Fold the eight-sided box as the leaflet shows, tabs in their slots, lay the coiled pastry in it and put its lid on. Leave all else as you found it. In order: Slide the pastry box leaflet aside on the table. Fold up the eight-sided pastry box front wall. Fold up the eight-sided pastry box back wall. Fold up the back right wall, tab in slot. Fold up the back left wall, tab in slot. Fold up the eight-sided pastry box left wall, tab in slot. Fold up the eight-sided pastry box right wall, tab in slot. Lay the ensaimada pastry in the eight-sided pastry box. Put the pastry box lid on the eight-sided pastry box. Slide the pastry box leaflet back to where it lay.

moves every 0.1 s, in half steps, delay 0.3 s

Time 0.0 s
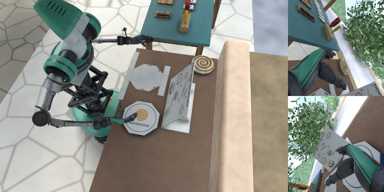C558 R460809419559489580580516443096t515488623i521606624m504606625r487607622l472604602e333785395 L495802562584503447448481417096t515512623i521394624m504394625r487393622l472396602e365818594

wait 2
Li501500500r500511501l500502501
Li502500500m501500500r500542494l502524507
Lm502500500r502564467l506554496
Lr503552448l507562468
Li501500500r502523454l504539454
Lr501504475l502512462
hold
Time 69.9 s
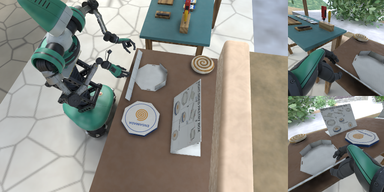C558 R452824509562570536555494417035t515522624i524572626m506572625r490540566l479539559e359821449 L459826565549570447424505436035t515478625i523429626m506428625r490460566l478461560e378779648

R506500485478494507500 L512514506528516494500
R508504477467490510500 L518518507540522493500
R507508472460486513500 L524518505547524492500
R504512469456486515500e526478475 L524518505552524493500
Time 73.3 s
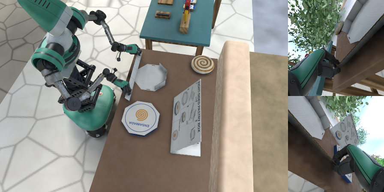C558 R454841470525584452591462482004t515535625i525553626m506556625r490540566l479539559e368804429 L472842568541584535409537518003t515463625i524445626m506445626r490460566l478461560e392795632

R526484498491474504500t501509497i499493498m500498498r500501498l500501499 L524484492510526500500t501483495i498510497m499504497r500500497l501500497
R530482497489470506500t502515495i498492497m500497497r500500497l500500497 L530482490511530502500t502483494
R532482499489468506500t502515495i498492497m500496498l501500497 L532482489511532502500r500500497
R532484499489466506500r500500497l501500497e505468474 L530484487511534502500i498509497r500500497l501499497
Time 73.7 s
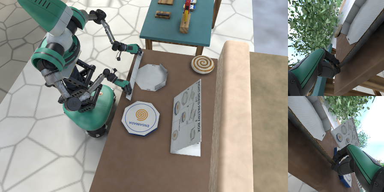C558 R457839470529582451593464494002t515536624i524553625m506552624r490540565l479539559e368802427 L475840568546582534412536531000t515462625i524447626m506448624r490460565l479461558e393793634

R531488502489466506500i498492497r500500497l501501498e506468475 L528486487513534500500
R530490503490466507500t502513496l500500498 L525490486514534502500r500500497
R528492504492466506500r500500497l500500498 L525492486512534503500r500499497l500500498
R529492506492466506500 L525492484510534503500
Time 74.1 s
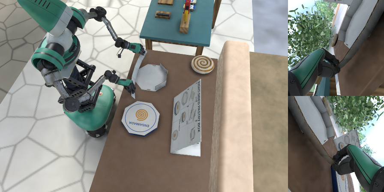C558 R464835470537580452593469520000t515538624i524552625m507552624r491540562l479539555e370796422 L482837565553580529422531554000t515461624i524447626m505448624r490460561l479460555e395788636

R529492506490466507500t502512496m499496498r500501497l500501498 L525492484510534503500t502485495i497509496r500499497l500500498
R529494506490466507500 L524494482511534502500
R528494507492466506500 L522494483511532502500
R526496508493466508500r499501498l500501499 L521496482511532504500m500505497r500499499l500499499
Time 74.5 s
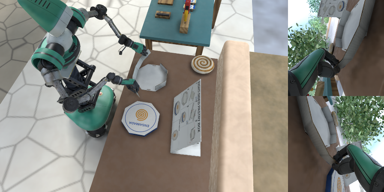C558 R471834471544578457586476545000t515538624i524552625m506552624r491540559l479540553e371790419 L488835561557579522438524575000t515461624i524447626m505447624r490459558l479460553e397784636

R526498511493466508500 L520498480509534506500
R526500511493466508500 L520500480509534506500
R526500511493466508500 L518500481509534506500t502486495r499499499l500499499e533460488
R526498511494466509500r500502499l500501499 L517500480509534506500e537456482
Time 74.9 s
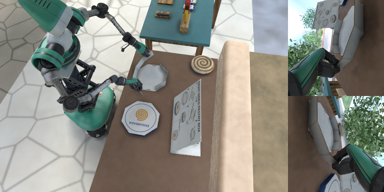C558 R477833473550578464573484566000t514538624i524552625m506552624r490541557l479541552e374785418 L493834557560579514458516589000t515460624i524447626m506447624r490458557l478459551e402780635

R524500512494466509500 L517500480509534506500
R522500513496466508500e536448511 L518502481508534507500
R522502513496466508500 L517504480508534507500
R522502513496466508500 L516502478508534507500
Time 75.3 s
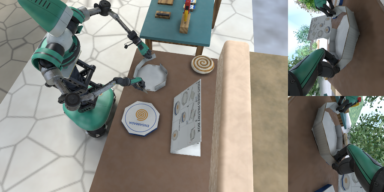C558 R483833476553580473555492583000t515538624i524552625m506552624r490543556l478542551e380777418 L497834552560580505481508598000t515460624i524447626m506447624r490457556l478458551e409771631

R521504514494468509500 L512504476508536507500
R521504514494468509500 L510506477506536505500
R519506516497468510500 L512508479505532506500
R517508512500472510500 L511508482504526509500
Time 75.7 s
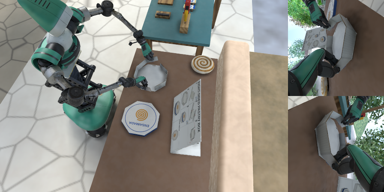C558 R488834480554582483533498594000t515538624i524553626m506552624r490543556l478542551e388767423 L501835548556583495506502600000t515460624i524447626m506447624r489457556l478458550e415771624

R513508510500480510500 L509508486504518509500
R508506507502488509500t500511496m500496497 L506506491503510508500
R502504503 L502504496502504506500
R501500502500498503500 L502502499501502502500
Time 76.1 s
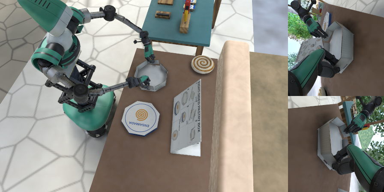C558 R491836483550586493514500599000t515538624i524553626m506552624r490543556l478542551e392773430 L503837543549586487525500597000t515460624i524447626m506447624r489457556l478458550e420775615

L500500500
R500498500
hold
hold
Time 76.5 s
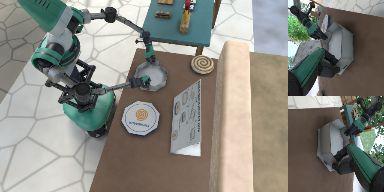C558 R492836483548588495511500599000t515539624i524553626m506552623r490543556l478542551e394773432 L503838543547587487527500596000t515460624i524447626m506447624r489457556l478458550e421775613

hold
R497500500
hold
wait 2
R499502498501498502500 L503502498500500503500
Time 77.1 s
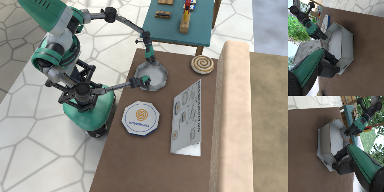C558 R492836483548588495511500599000t515539624i524553626m506551623r490543556l478542551e393773432 L503838543547587487527500596000t515460624i524447626m506447624r489457556l478458550e421775613

R496506498501496504500 L508504494501498504500
R499508498502498506500 L507506492502498506500
R502506499502498506500 L505506496502498506500
R502506499502498506500 L503506500502500506500
R503506500499500506500 L502506499502502506500
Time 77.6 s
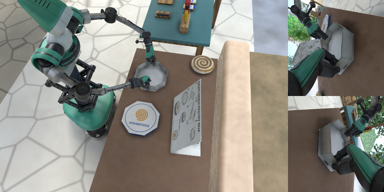C558 R491837483546589496510500600000t515539624i524553626m506551623r490543556l478542551e394774433 L504838542545588488526500597000t515460624i524447626m506447624r489457556l478458550e422775610

R501504502501496504500 L500504497501504504500
R501502504501492502500 L500502497501508502500
R500502500500496500500 L500502500500504500500
R500500497498504501500 L500500500500496500500
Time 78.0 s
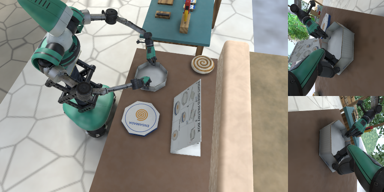C558 R492838483542590497509499600000t515539624i524553626m506552623r490543556l478542551e395775435 L504839542541591488527500596000t515460624i524447626m506447624r489457556l478458550e423776607

R499500496500510500500 L500500503500490500500e498492511
R499498496500510500500 L501498504500490500500e497490512
L501500504
R502500499 L501500502500500500500
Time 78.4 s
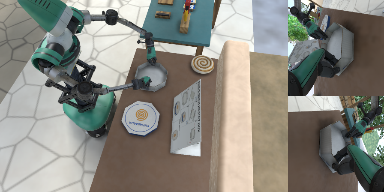C558 R492839483542591497508499600000t515539624i524553626m506552623r490543556l478542551e395775435 L504840541540591488527500596000t515460624i524447626m506447624r489457556l478458550e423775607

R500504500500496500500 L500502500500504500500t502488496i497511496m500507497
R498504501500494500500 L500504500
R498506501 L500506500501504502500
R500506500 L500508500501502502500
